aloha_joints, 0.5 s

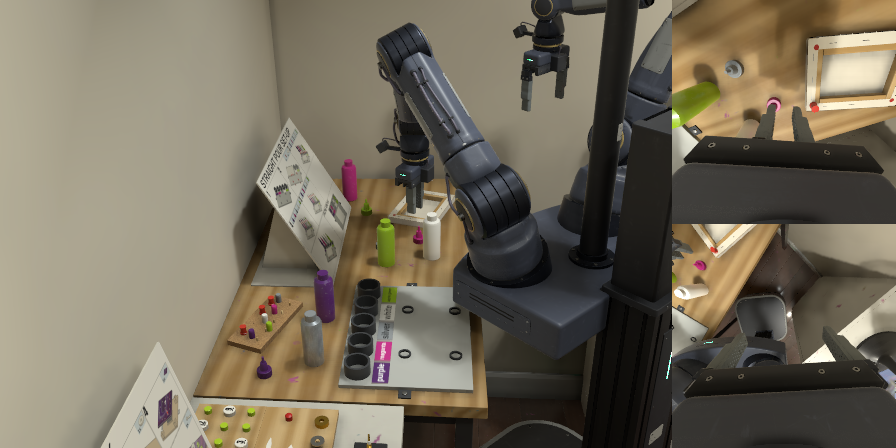R joints -1 -10 9 116 -19 78 15, 301 -241 332, 0 0 -100, 0 -100 0, 110. L joints -20 52 4 96 -32 44 65, 459 24 86, 0 0 -100, 29 -96 0, 23. Torso joints 576. Base. Camera -768 1168 951, 71 -52 -48, -61 -79 -6
[-0.350, 0.913, 0.070, 1.677, -0.560, 0.775, 1.139, 0.21, -0.018, -0.166, 0.158, 2.018, -0.326, 1.362, 0.254, 1.00, 0.576, 0.000, 0.000, 0.000]

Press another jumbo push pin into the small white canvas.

[-0.145, 0.617, 0.084, 1.836, -0.533, 0.847, 0.961, 0.21, -0.018, -0.166, 0.158, 2.018, -0.326, 1.362, 0.255, 1.00, 0.576, 0.000, 0.000, 0.000]
